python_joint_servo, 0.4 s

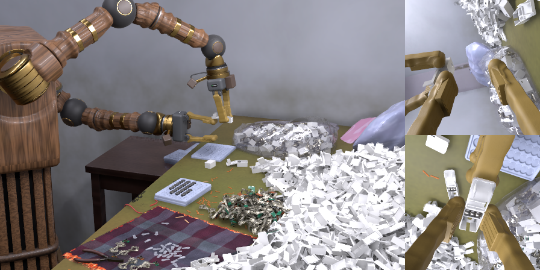R joints 123 -15 -13 64 13 -53 44, 617 -205 137, 12 -13 -98, 70 71 0, 19. L joints 42 0 120 74 -29 13 -27, 586 -175 91, 71 -71 0, 0 0 -100, 36. Torso joints 272. Camera -220 -1936 714, 38 87 -31, 91 -41 -1
right.servo_j([2.155, -0.256, -0.225, 1.120, 0.233, -0.932, 0.762])
right.gripper.move(0.019)
left.servo_j([0.732, 0.001, 2.092, 1.287, -0.499, 0.229, -0.475])
left.gripper.move(0.036)
torso.move(0.272)

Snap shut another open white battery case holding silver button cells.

right.servo_j([2.154, -0.255, -0.225, 1.120, 0.233, -0.932, 0.761])
right.gripper.move(0.013)
left.servo_j([0.826, 0.031, 2.023, 1.342, -0.401, 0.312, -0.460])
left.gripper.move(0.043)
